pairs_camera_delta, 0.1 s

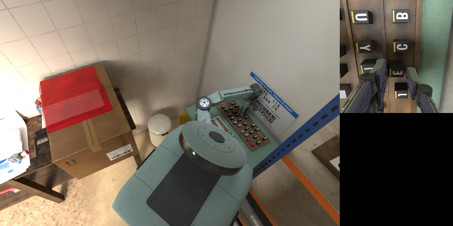R 558 -9 1424, 0 57 82, 91 -35 24, 30. Base. Camera 1209, 0 -57 -82

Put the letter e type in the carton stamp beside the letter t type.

position x=+0 y=+4 z=+6
